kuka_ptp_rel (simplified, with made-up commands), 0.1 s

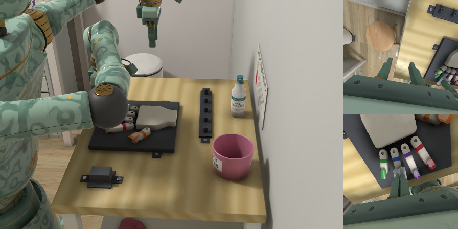R joints 110 -9 -84 101 -127 116 79, 372 115 52, 0 1 -100, -15 -99 -1, 2. L joints 116 71 -74 113 156 -141 -81, 476 362 142, 1 0 -100, 0 -100 0, 45. Torso joints 148. Base. Camera 638 -901 725, -7 82 -57, 100 7 -2

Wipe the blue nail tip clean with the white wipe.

R: PTP_REL {A1 0.03, A2 0.04, A3 0.01, A4 0.01, A5 0.05, A6 -0.02, A7 -0.01}
R: GRIP(1.2)
L: PTP_REL {A1 0.00, A2 -0.05, A3 -0.01, A4 -0.04, A5 -0.01, A6 -0.01, A7 0.01}
